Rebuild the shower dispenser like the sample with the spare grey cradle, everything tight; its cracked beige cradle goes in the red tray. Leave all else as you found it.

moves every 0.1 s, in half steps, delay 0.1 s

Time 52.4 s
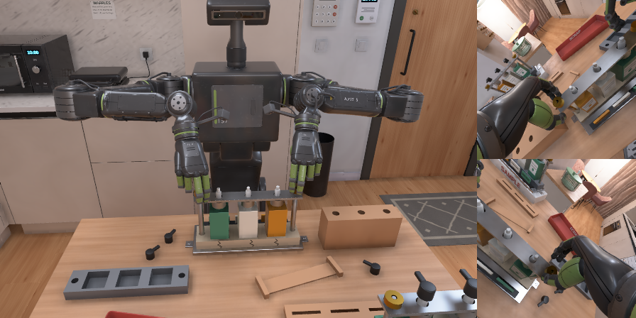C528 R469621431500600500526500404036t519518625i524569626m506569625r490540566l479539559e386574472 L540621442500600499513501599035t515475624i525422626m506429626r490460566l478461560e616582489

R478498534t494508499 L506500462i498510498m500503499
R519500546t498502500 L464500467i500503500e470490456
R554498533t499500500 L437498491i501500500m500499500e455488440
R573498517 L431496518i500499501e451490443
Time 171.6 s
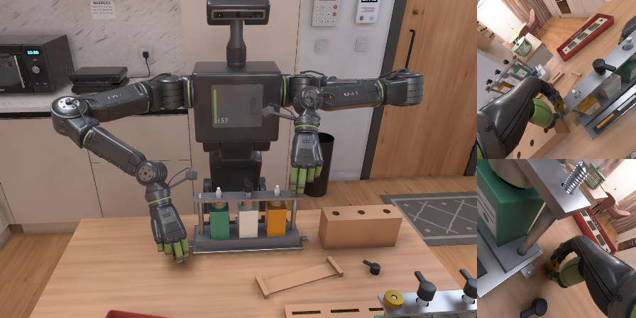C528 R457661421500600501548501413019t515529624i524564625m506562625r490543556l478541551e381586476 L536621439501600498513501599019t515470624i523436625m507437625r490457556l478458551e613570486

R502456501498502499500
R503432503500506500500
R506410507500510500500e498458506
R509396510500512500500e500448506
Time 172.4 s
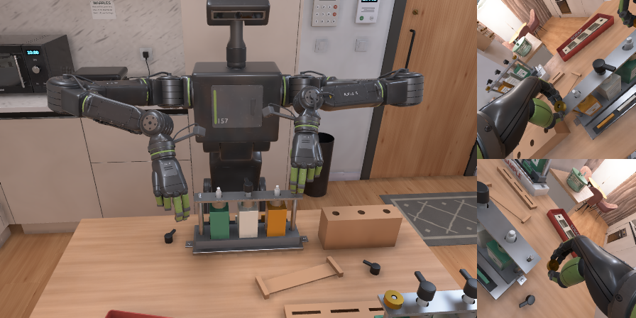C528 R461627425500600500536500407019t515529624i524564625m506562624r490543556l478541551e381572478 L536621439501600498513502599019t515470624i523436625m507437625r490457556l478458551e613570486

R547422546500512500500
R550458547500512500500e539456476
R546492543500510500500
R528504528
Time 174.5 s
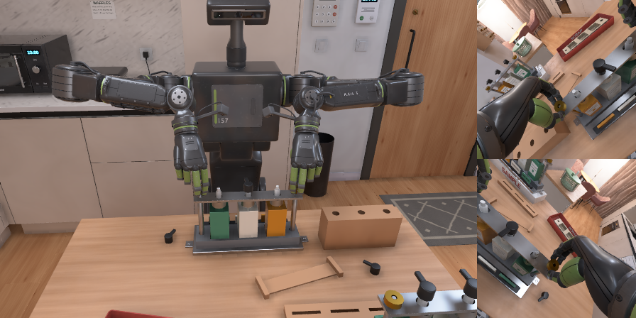C528 R472619434500600500527500404018t516529624i524564626m505561624r490543556l478541551e390563472 L536621439501600498513502599019t515470624i524436625m507437625r490457556l478458551e613570486

R500512504
R500512504
R499512504
hold
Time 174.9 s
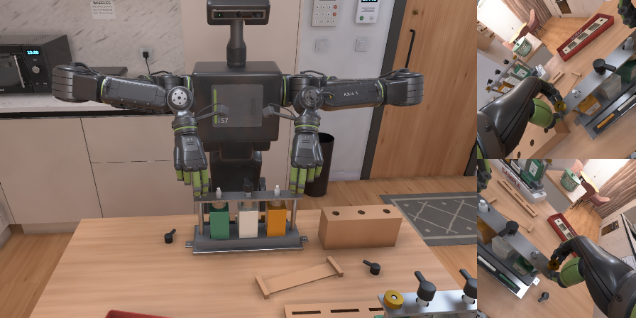C528 R472619434500600499527499404018t515530624i524564626m505561624r490543556l478541551e390563472 L536621439501600498513502599019t515470624i524436625m507437625r490457556l478458551e613570486

hold
R499504504t502517495i499489496m501496499
R499498504
R500498504
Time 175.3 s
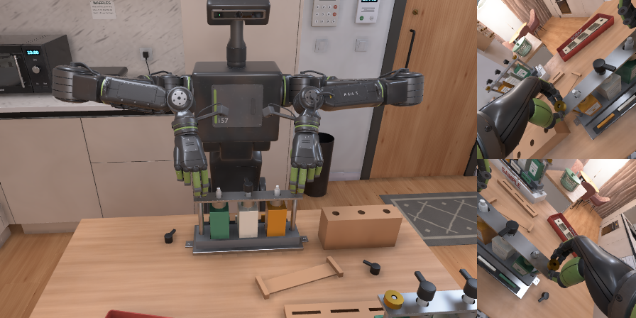C528 R472619434500600500527500404018t515530624i524564626m506561624r490543556l478541551e390563472 L536621439501600498513502599019t515470624i524436625m507437625r490457556l478458551e613570486

hold
hold
hold
hold
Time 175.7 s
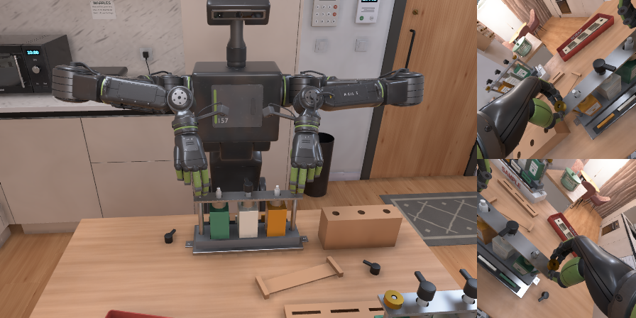C528 R472619435500600500527500404018t515530624i525564625m506562625r490543556l478541551e390563472 L536621439501600498513502599019t515470624i524436625m507437625r490457556l478458551e613570486

R499502502
hold
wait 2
R499500502
R499498502
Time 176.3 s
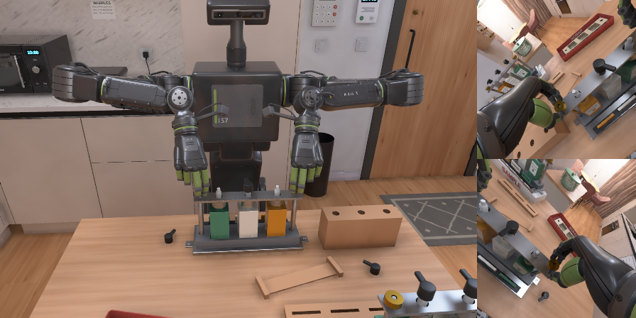C528 R472619435500600500527500404018t515530624i525564625m506562625r490543556l478541551e390563472 L536621439501600498513502599019t515470624i524436625m507437625r490457556l478458551e613570486

hold
R497496501
R499496504
R500498504t504517495
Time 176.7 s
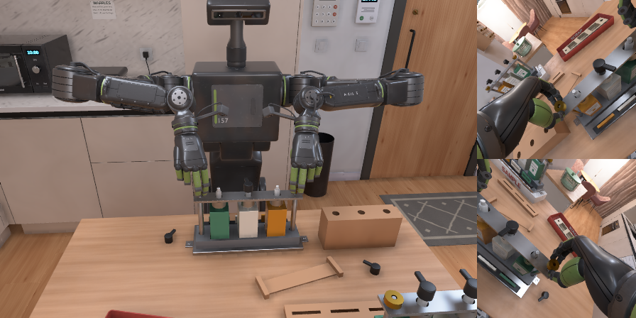C528 R472619435500600500527500404018t515530624i525564625m506562625r490543556l478541551e389563472 L536621439501600498513502599019t515470624i524436625m507437625r490457556l478458551e613570486

R502500505
R501502503
hold
R501502503
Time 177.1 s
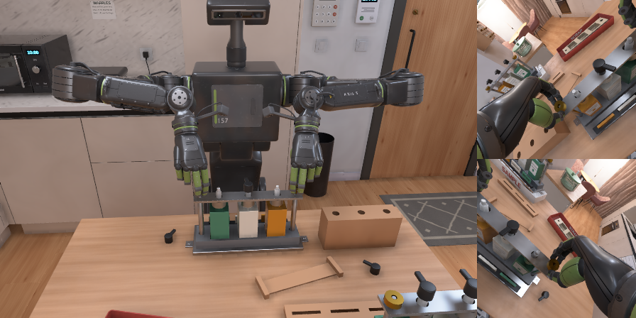C528 R472619435500600500527500404018t515530624i525564625m506562625r490543556l478541551e390563472 L536621439501600498513502599019t515470624i524436625m507437625r490457556l478458551e613570486

R499502502
R499504502
hold
R501502503
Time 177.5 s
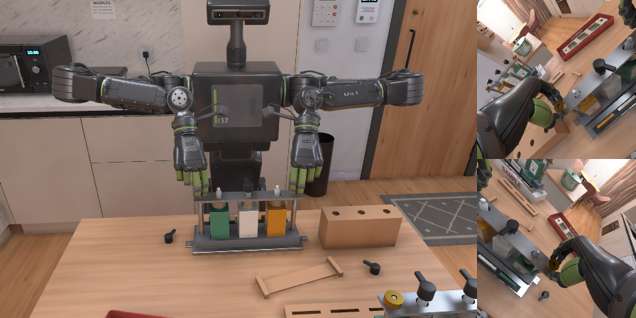C528 R472620435500600500527500404018t515530624i525564625m506562625r490543556l478541551e390564472 L536621439501600498513502599019t515470624i524436625m507437625r490457556l478458551e613570486

hold
R499500502
R499500502
R501502503
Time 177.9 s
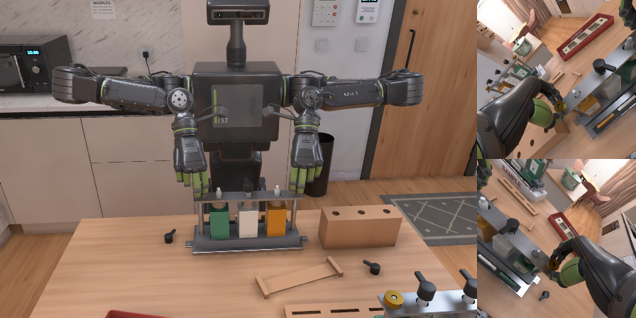C528 R472620435500600500527500404018t515530624i525564625m506562625r490543556l478541551e389564472 L536621439501600498513502599019t515470624i524436625m507437625r490457556l478458551e613570486

R501502503
hold
R501502503
hold
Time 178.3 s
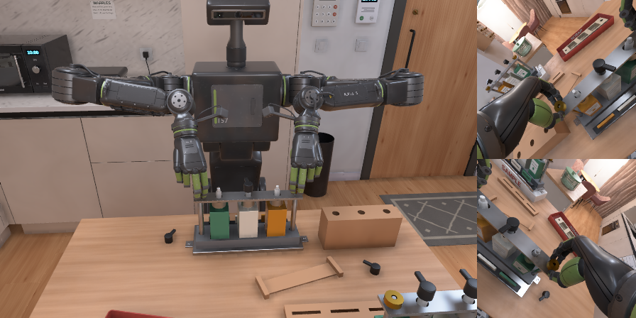C528 R472621435500600500527500404018t515529624i525564625m506562625r490543556l478541551e389564472 L536621439501600498513502599019t515470624i524436625m507437625r490457556l478458551e613570486

R501502503
R501504503
R499504502499500497500
hold
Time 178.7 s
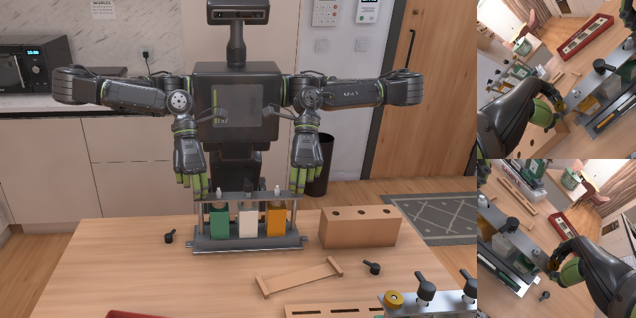C528 R472621435501600499527499404018t515529624i524563625m506561624r490543556l478541551e389565472 L536621439501600498513502599018t515470624i524436625m507437625r490457556l478458551e613570486

R501504503498500499500 Lt502481494m499507497
R501504503498498499500
R499502504
R501498503500502500500
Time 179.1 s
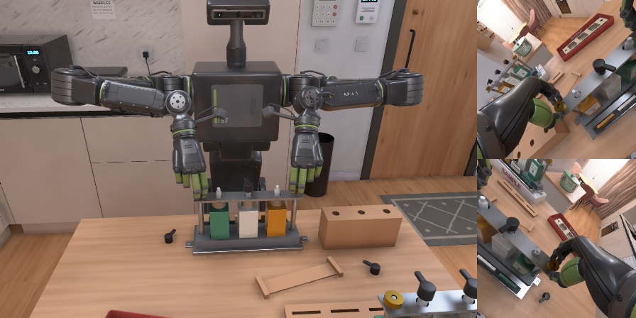C528 R472621435502600498527497404018t515529624i524563625m506561624r490543556l478541551e388565473 L536621439501600498513502599018t515470624i524436625m506437625r490457556l478458551e613570486

R502498501
hold
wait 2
R502498501501498503500t502511497i498494498m500498499 Lt501489497i498507498m500504499
R502496501503498503500t500502500i500499500m500499500 L501498503502500501500t500498500i500501500m500501500
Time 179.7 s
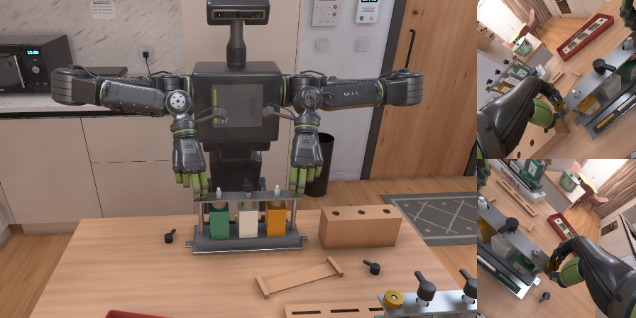C528 R472621435502600498526498404018t515529624i524563625m506561624r490543556l478541551e388565473 L536621439501600498513502599018t515470624i524436625m506438625r490457556l478458551e613570486

R500494500t500498500i500502500m500502500 Lt500502500i500498500m500498500
R506494500503500503500t500497500i501504500m500504500 L501498503502500501500t500504500i500496500m500496500
R531494510t500497500i500505500m500505500
R547496518i500502500 L494498504i500498500
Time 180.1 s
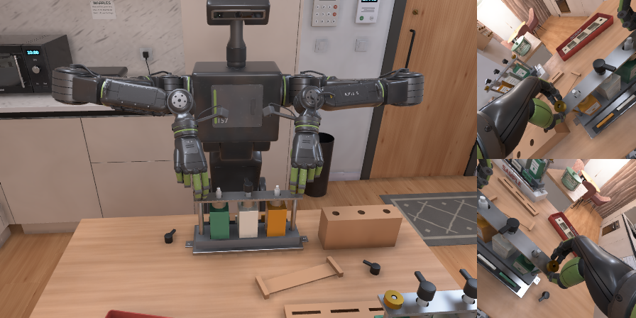C528 R474620435500600500527500404027t515524625i525567625m506565625r490543556l478541551e392563470 L536621440500600500513500599026t515474624i524432625m506434625r490457556l478458551e613570486

R514498525 L471498508m500497500r500502503l500501501
R465498523i499500500m500502500r500499502l501498502 L450498507t500501500r500502507l501502505
R433498502i499501500m500502500r500498506l500498505 L472498489
R422500479 L516496470
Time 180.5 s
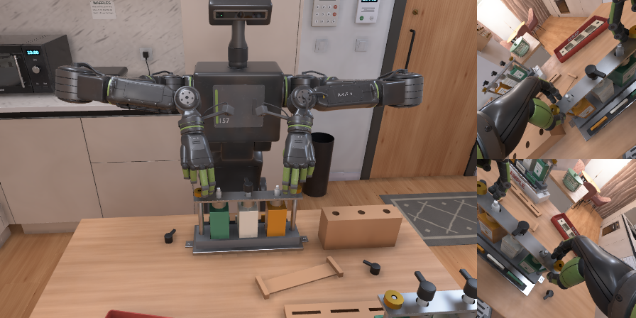C528 R472620437500600500528500404034t515524625i525571625m507574626r490542558l479540553e388564473 L530621439500600500513500599029t515475624i524432625m506431625r490459562l479460555e608569480

R453502465r500499504l500500503 L555496478i500499500r500500502l500500502
R498500461500500500500i499495500l501500502e507498492 L573498500r500500502l500500502
R546498475i500499500r500500502 L560500521t493493499
R574498496m500501500r500499503l500500502 L527502536l500500502
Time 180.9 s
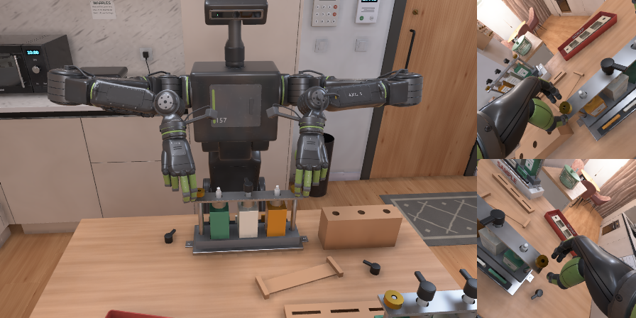C528 R469620431500600501527501404030t515524625i524569625m506569625r490541562l479539557e388565473 L541621438500600500513500599031t515477624i524431625m506431625r490459564l478461557e617572491

R565500525i500501500r500499503l500500502 L479500539t499499500r500500501e489486489
R544498547t511507500r500500502 L439496530t501500500
R498496544t510512499r500500501 L425498510i500503500l501500501
R454496531t502504499l500500501 L434500487i500510499
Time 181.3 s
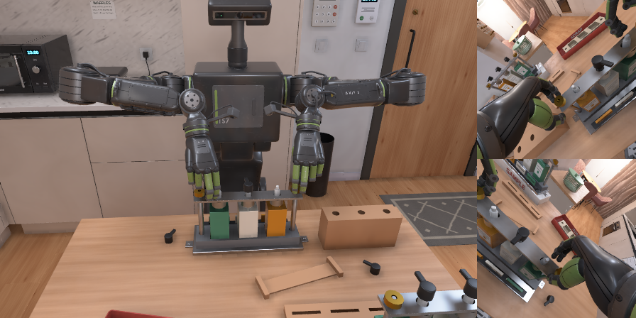C528 R479621436499600500528501404032t515523625i524569625m507570625r490540565l478539559e395563468 L536621442500600499512501599035t515475624i524425626m505426626r490459565l478461559e614570487

R427496506t499500500 L472498472m501506499
R426500480m499497500 L520496465i500501500
R458502465m499494499e477508521 L560498478i500499500r500500501
R501500460i499494499m500498500 L574498498m500499500
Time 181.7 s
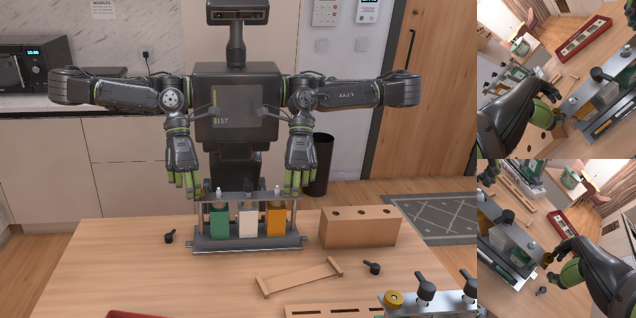C528 R465621435500600500527500404032t515524624i524572626m506570625r490540566l478539559e385566476 L533621436500600500513500599031t520478625i524432625m506431625r490459565l479461559e609570482

R547498473i500498500 L561500519t492496499m500499500
R574500496m500501500 L527502536t495495499
R565498525i500501500 L476500540t499499500e488488487
R544496547t511507500 L439498530e461476451
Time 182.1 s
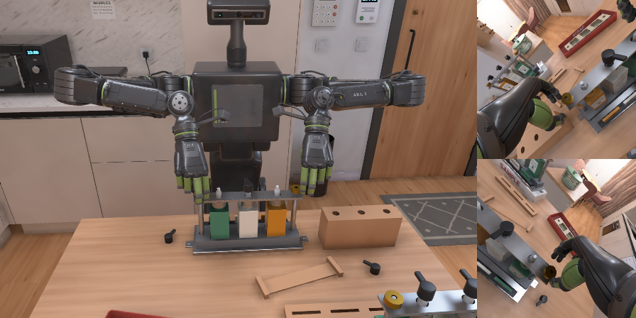C528 R474621432499600501527501404040t504514624i524569625m506569625r490540566l478539559e391564470 L542621441500600500513500599030t514476624i524431625m506430625r490459566l479461559e617573492

R499496542t510512499 L425498510e447474437
R454498531t502504499 L436500488i500510499e451488443
R429496507t499500500 L472498472m501506498e480500475
R426498480m500496499 L519496462i500501500
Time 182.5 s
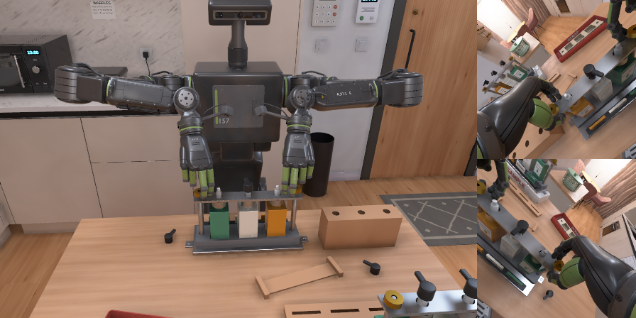C528 R471620438500600500528500404034t516525624i525574626m507574626r490540566l478539559e388564473 L530621439500600500513500599030t515476624i524432625m506430625r490459566l479461559e608568480

R458502465i499495500m500494499 L558498477i500499500m500501500
R501500460m500498500 L574498498
R547500473 L561500519t493495499
R574500496m500501500 L527500536t496495499
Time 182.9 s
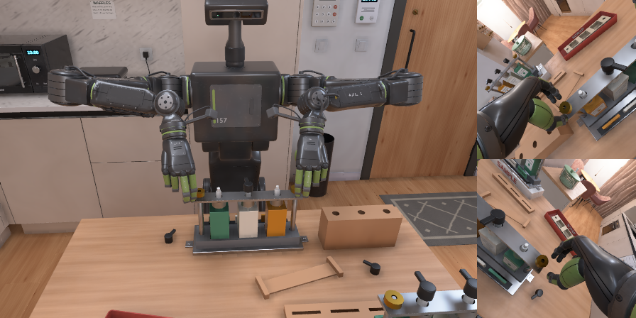C528 R469621431500600500527501404030t515524624i524569626m506569625r490540566l478539559e388566473 L541621438500600500513500599031t515477624i524431625m506431625r490459566l479461559e617572491

R565498525e553478463 L476500540t499499500
R544496547t511507500 L439498530t501500500
R499496542t510512499 L425498510
R454498531t503504500 L436500488i500510499e449482444
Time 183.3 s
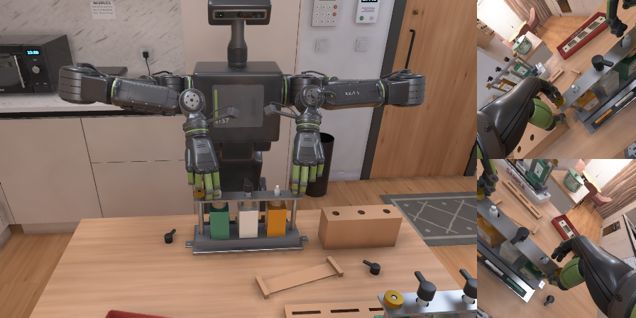C528 R478621437499600500527501404030t516524624i524569626m507570625r490540566l478539559e394563468 L534621442500600499512501599034t515476624i524428626m506425627r490459566l479461559e611570484

R427496506t499500500 L472498472
R428498481i500501500 L518496464i500501500
R460502465i499496499m499494499 L558498477i500499500
R501500460i499495499m500498500 L574498498
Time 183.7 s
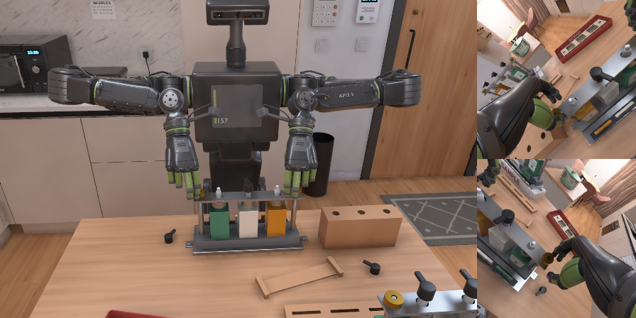C528 R465621434500600500527500404031t515524624i524570626m506570625r490540566l478539559e384566476 L534621436500600500513500599034t522480625i524432625m506431625r490459566l479461559e612570485

R547498473 L561500519t492495500
R574498496i500499500m500501500e559480452 L527502536t495494499
R565500527e550478464 L476500540t499498500
R544496547t511507501i500501500 L438496532t501500500
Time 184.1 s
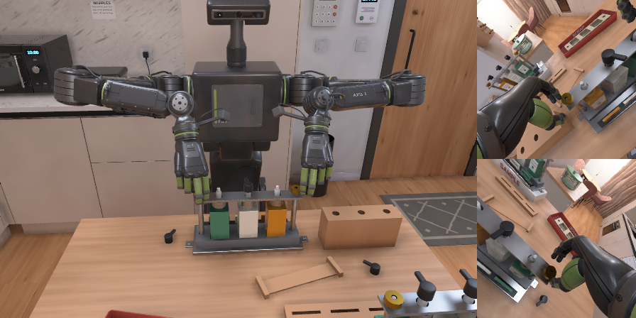C528 R474621432499600501527501404039t504515624i524569626m506569625r490540566l478539559e391564470 L542621441500600500513500599029t514475624i524431625m506431625r490459566l479461559e617573492

R499496542t511511500 L426498508e447474437
R454498531t503503500 L434500487i500510499
R427496506t499500500 L472498472
R426498480 L520496465i500501500
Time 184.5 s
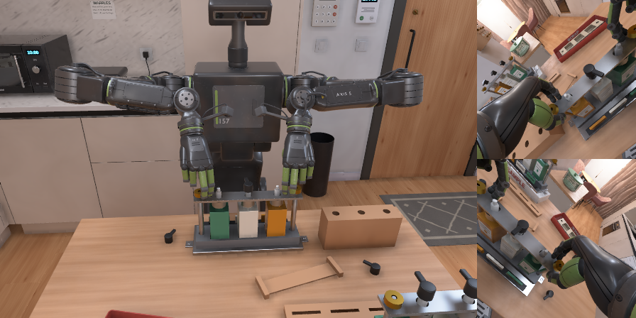C528 R471621438500600500528500404034t516525625i525574626m507574626r490540566l478539559e388564474 L530621439500600500513500599029t515476624i524432625m506430625r490459566l479461559e608568480

R461502463i499495499m499494499 L558498477i500499500
R502500460i499495499m500498500 L574498498
R546498475 L561500519t492495499
R574498496m500501500e559480452 L527502536t495494499
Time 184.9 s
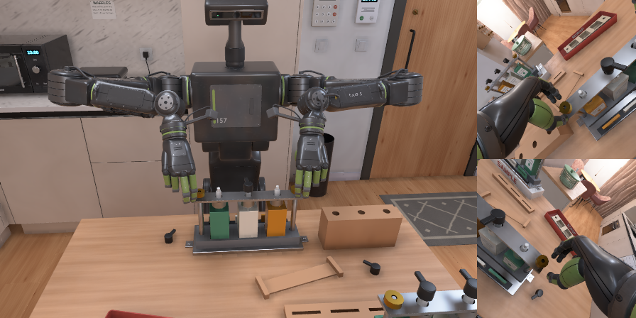C528 R469621431500600501527501404030t515524625i524569625m506569625r490540566l478539559e388566473 L542621438500600500513500599031t515477625i524431625m506431625r490459566l479461559e617572491

R565500525e553478463 L476500540t499499500
R542496546t511507500 L439496530t501500500
R499496542t510512499 L426498508e446478434
R454498531t503504499 L434498487i501510499e449482442
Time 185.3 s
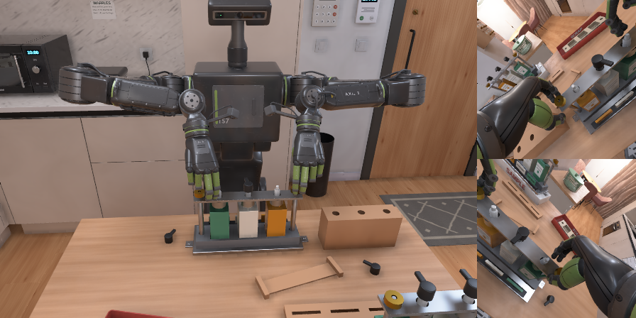C528 R478621437499600500527501404030t516524624i524569625m506570625r490540566l478539559e394562468 L534621442500600500512500599034t515476624i524428626m505426627r490459566l479461559e611570484

R427498506t500501500 L472498472e479494477
R426498480t498499500 L520498465i500501500
R458500465m500494499 L558498477
R502500460t499499500m500498499 L574498498
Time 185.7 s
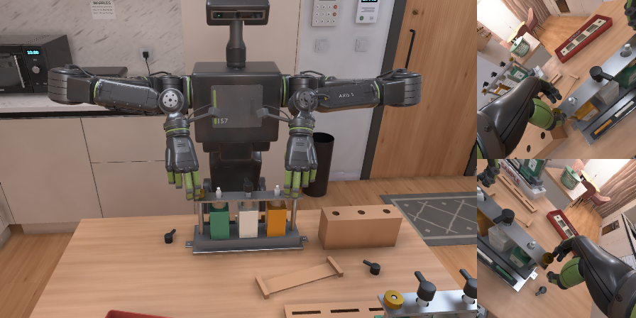C528 R465621435500600500527500404031t515525624i524571625m506570625r490540566l478539559e385565476 L533621436500600500513500599032t520478625i524432625m506431625r490459566l479461559e609569482

R547500473m500499500 L561500519t493495499i500499500
R574498496m500501500 L527500536t496495499
R565498527 L476498540t499499500
R544496547t511507500 L439498530
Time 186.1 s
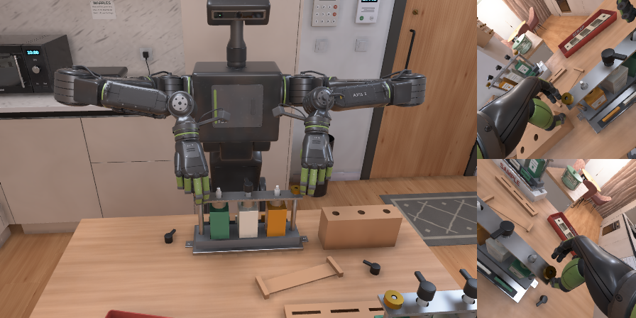C528 R476621433499600501528501404039t508515624i524569625m506569625r490540566l478539559e393564469 L541621442500600499512501599031t514475624i523427626m506431625r490459566l479461559e616572491

R499496542t510511500e498488506 L424500507e446476434
R454498531t503503500 L434500487i500510499
R427498506t500501500 L472496472
R429500483t498499500 L515496467i500501500
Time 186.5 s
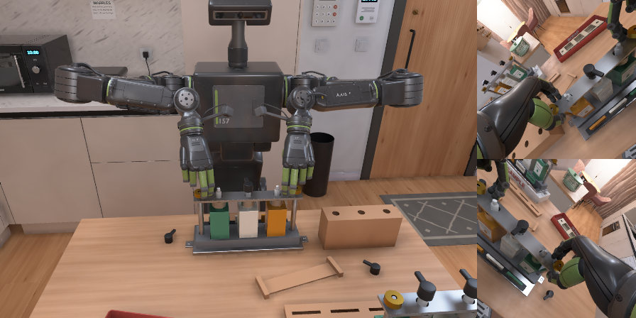C528 R473621438500600500528500404032t517525624i524569625m507576626r490540566l478539559e391563471 L530621440500600500513500599030t514476624i524431625m506430626r490459566l479461559e608568481

R479504481m499494499 L535500492
R532502489i499494499m500498500 L533502519i500499500
R541500494i500499500 L525502518
hold
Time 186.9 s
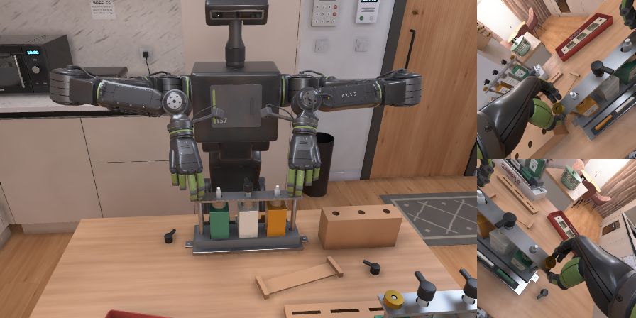C528 R472621435500600500527500404030t515524624i524569625m506569625r490540566l478539559e389565472 L536622440500600500513500599030t515476625i524431625m506431625r490459566l479461559e613571486

Rm500501500
hold
hold
hold
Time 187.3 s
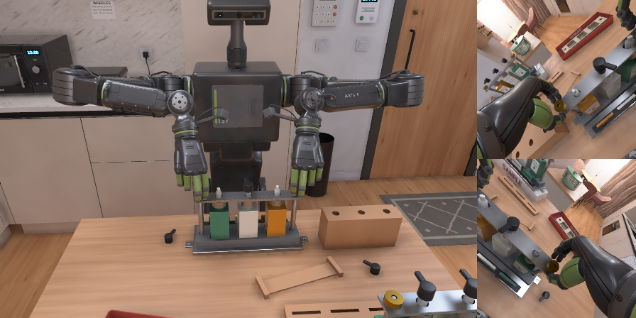C528 R472622435500600500527500404030t515524624i524569625m506570625r490540566l478539559e390565472 L536622439500600500513500599030t515476624i524431625m506431625r490459566l479461559e613571486

R499498502
R497498501 L499498502
hold
hold
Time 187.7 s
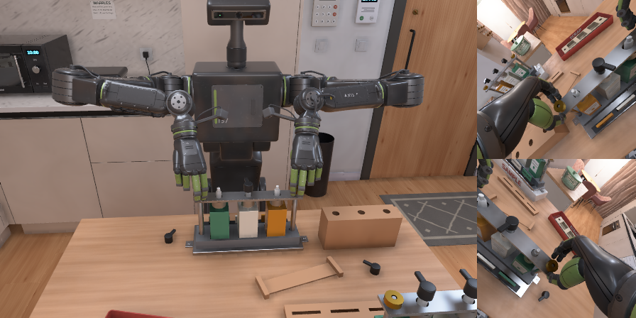C528 R471622434500600500527500404030t515524624i524569625m506570625r490540566l478539559e389565472 L536622439500600500513500599030t515476624i524431625m506431625r490459566l479461559e613571486

hold
R530496511
R550496519 L494498504
R519496524 L472496506
R468496522e466498528 L452496507
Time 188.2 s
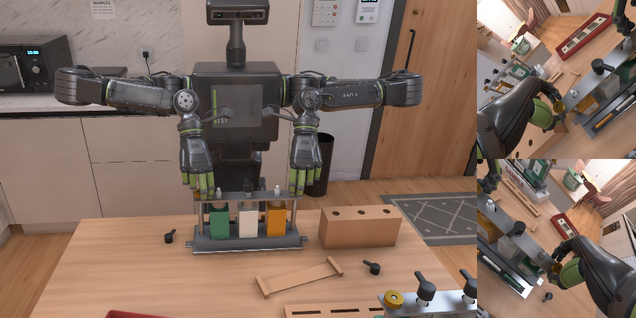C528 R477621436500600500527500404030t515524624i524569625m506570625r490540566l478539559e394564468 L535622440500600500513500599030t515476624i524431625m506431625r490459566l479461559e612571485

R433498502 L475496488
R424500479m499495499 L516496470
R453502465m499493498 L555498478
R500498461m500498499 L573498500e549514562
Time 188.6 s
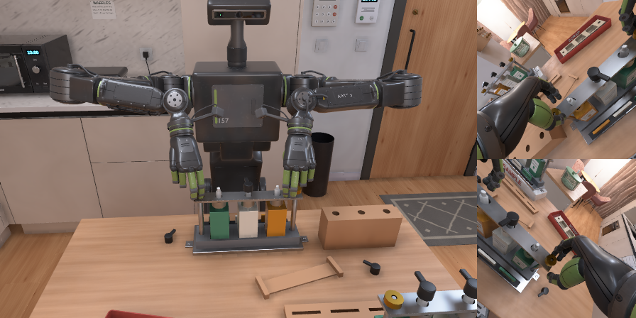C528 R467621436500600500527500404033t515524624i525573626m506571626r490540566l478539559e385565476 L532621437500600500513500599031t516477625i524431625m506431625r490459566l479461559e609570481

R546498475 L562500522t493494499e540508556
R574498496m500501501 L528500539t495493499e522504532
R565498525 L476500540t499498500e492488488
R543498544t510506500 L437498529e460480448
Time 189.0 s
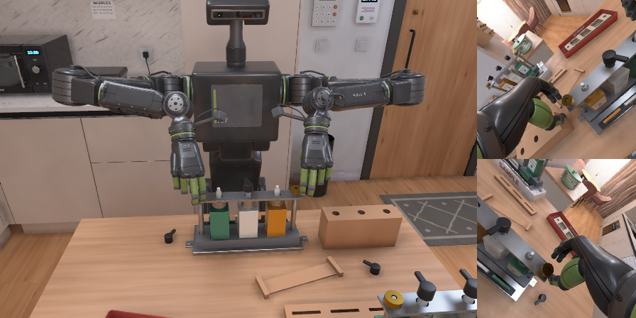C528 R474621432499600501527501404039t505515624i524569625m506569625r490540566l478539559e393564469 L541621441500600500513500599029t514475624i523430625m506431625r490459566l479461559e616571490

R497498542t510511500 L424498509t501501500e447484432
R453496533t502503500 L434498487i501510499e451488443
R429496507 L474498473
R428500481 L522498466i500501500
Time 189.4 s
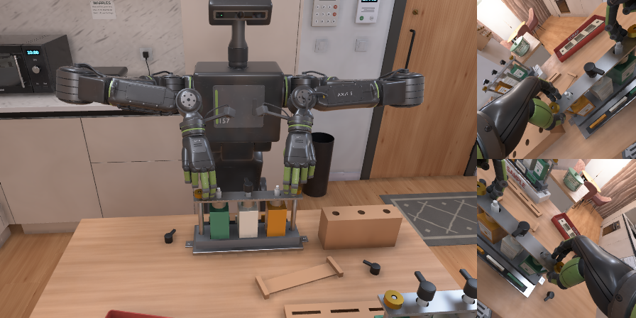C528 R475621438500600500527500404031t517525624i524569625m506574627r490540566l478539559e391563471 L530621441500600500513500599031t515475624i524430625m506429626r490459566l479461559e608568480

R458502465t499499500m500495498 L560498478
R501500460i499495499m500499499 L574498498i500499500
R546498475i500499500e542486463 L561500519t493496499i500499500
R574498496e559478452 L527502536t496494499
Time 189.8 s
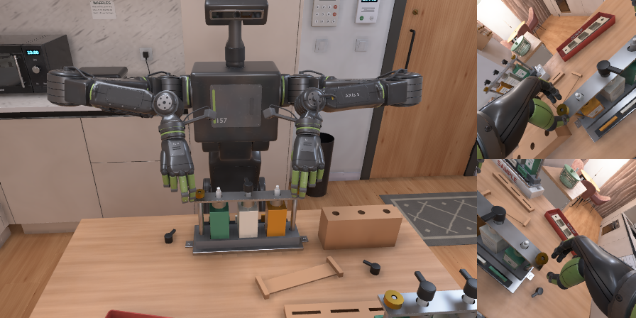C528 R465621432500600500527500404030t515524624i524569625m506569625r490540566l478539559e385567476 L538621437500600500513500599034t518480625i524431625m506431625r490459566l479461559e615572488

R565498525e553480463 L476500540t499498500
R544496547t509507500 L437498531
R499496542t509511499 L424498509t501501500e446474434
R454498531t502503499 L433498489i500510499
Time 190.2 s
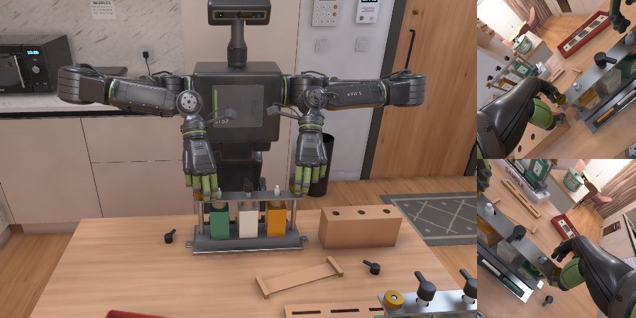C528 R479621435499600501527501404033t513522625i524569625m506569625r490540566l478539559e395563468 L537621442500600499512501599034t514475624i524422626m506429626r490459566l479461559e614571487

R427498506 L472496472
R428500481t499499500 L521496463i500501500
R458500465m500495499 L561498476i500499500
R502498460i499495499m500499500 L574498498
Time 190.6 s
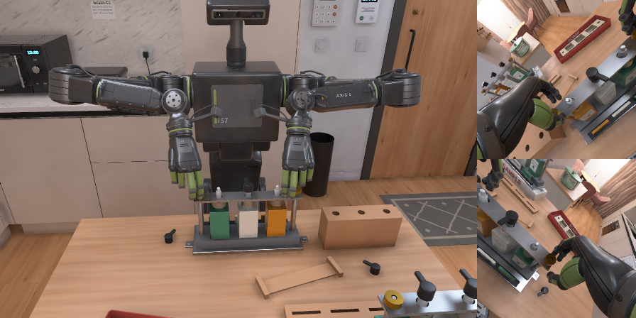C528 R466621436500600500527500404032t516525624i525573626m506570625r490540566l478539559e385566476 L532621437500600500513500599030t516476624i524432625m506431625r490459566l479461559e609569482

R546498475i500499500 L561500519t492495500
R574500496 L527502536
R565500525e553480463 L476500540t499498500
R543496544t509507500 L437498531e462478449
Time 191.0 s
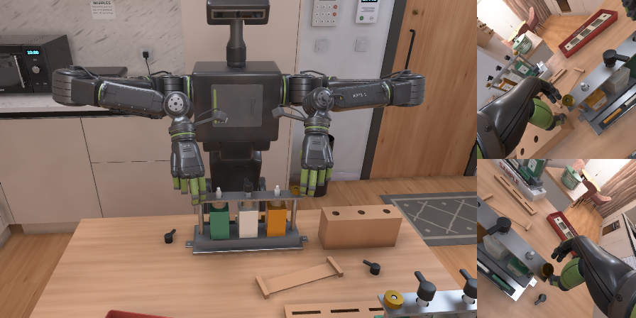C528 R473622431499600501527501404036t507518624i524569625m506569625r490540566l478539559e391565470 L542622440500600500513500599030t514476625i524431625m506431625r490459566l479461559e617573492

R497496542t509511500 L424498509t501500500e446474434
R452498531t502503500 L434498487i500510499e447480443
R426498508 L472498472
R428498481t499499500 L520496465i500501500
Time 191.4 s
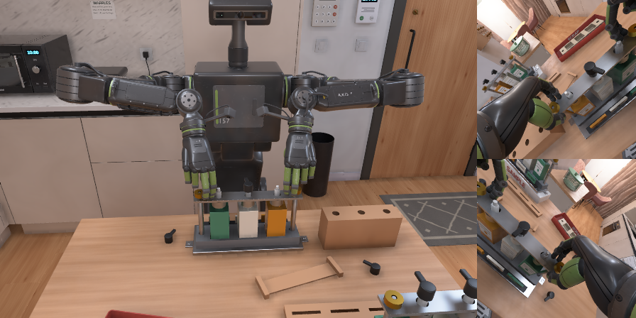C528 R475621438500600500527500404031t517525624i524569625m507573626r490540566l478539559e391563471 L530622441500600500513500599031t515475625i524430625m506429626r490459566l479461559e608568481

R460500465t499499500m500495499 L558498477i500499500
R502500460i498495499m500499500 L574498498
R546500475i499499500 L561500519t492496499
R574498496 L527500536t494494499
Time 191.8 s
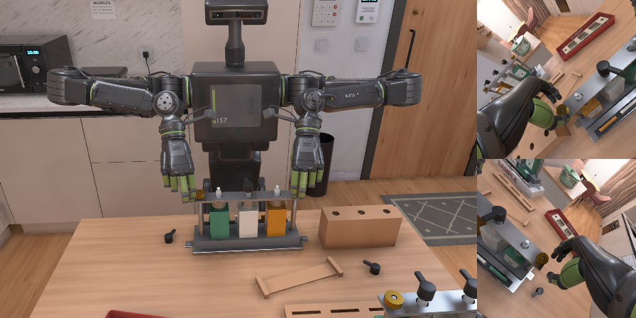C528 R465622432500600500527500404030t515525624i524569625m506569625r490540566l478539559e385566476 L538621437500600500513500599034t519480625i524431625m506431625r490459566l479461559e614571488

R563498524 L476500540t499499499
R543496544t509507500e534482479 L439498530t501500500
R499496542t509511500e498488506 L424498509
R454498531t502503500 L433500489i500510499
